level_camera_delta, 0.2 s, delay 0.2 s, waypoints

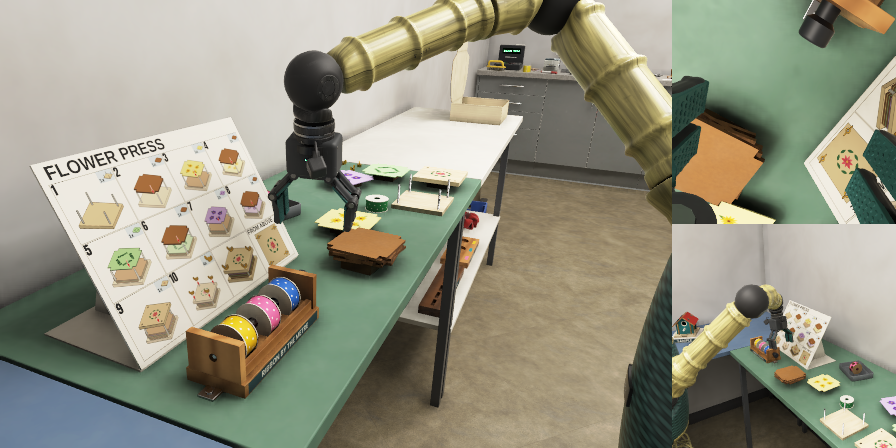R -28 315 833, 1 99 15, -98 -2 21, 105. Camera 447, 1 36 93, 100 -2 0

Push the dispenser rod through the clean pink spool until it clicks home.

R511462535517477497507
